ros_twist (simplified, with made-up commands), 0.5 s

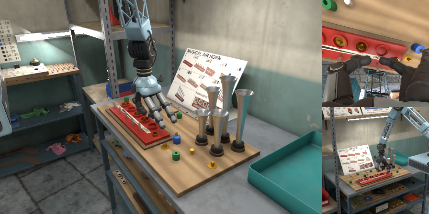R 616 171 88, 0 0 -100, 16 -99 0, 19, tips 0 -23 158, 30 124 158, 0 20 160, -30 124 157. Base. Camera 210 -593 523, 48 77 -42, 84 -54 -4

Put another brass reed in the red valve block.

twist: {linear: {x: -0.017, y: -0.152, z: -0.015}, angular: {x: 0.00, y: 0.01, z: -1.21}}
gripper: {position: 0.019}
thumb: {thumb_x: 0.000, thumb_y: 0.000, thumb_z: 0.000}
index: {index_x: 0.000, index_y: 0.000, index_z: 0.000}
middle: {middle_x: 0.000, middle_y: 0.000, middle_z: 0.000}
ring: {ring_x: 0.000, ring_y: 0.000, ring_z: 0.000}
cmd_vel: {linear: {x: 0.000, y: 0.000}, angular: {z: 0.000}}
